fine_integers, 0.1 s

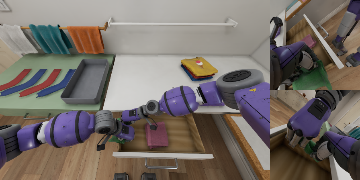R 347 52 775, 0 23 -97, 1 97 23, 2, tips 19 35 124, 22 52 126, 8 51 126, -12 47 122. L 262 57 775, 0 22 -98, 0 98 22, 2, tips 13 -37 124, 22 -55 125, 6 -53 126, -12 -47 122. Base. Head 0 52. Camera 141 0 1356, 62 0 -78, 0 -100 0
34717,5220,77481,-206,-31180,-3653,179,1860,3474,12437,2221,5176,12611,846,5130,12567,-1249,4683,12172,26228,5697,77547,-48,-31222,-3468,206,1296,-3711,12431,2215,-5488,12520,619,-5345,12633,-1221,-4707,12181,0,0,0,0,9020

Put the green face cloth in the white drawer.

34817,3890,76399,-205,-31090,-4332,0,2054,7368,10358,1768,2526,11191,499,3958,11885,-1247,4703,12169,26128,4580,76468,-48,-31120,-4284,0,1973,-7700,10316,1968,-3358,11487,466,-3995,11945,-1123,-4223,11939,-5,5,0,1,9035
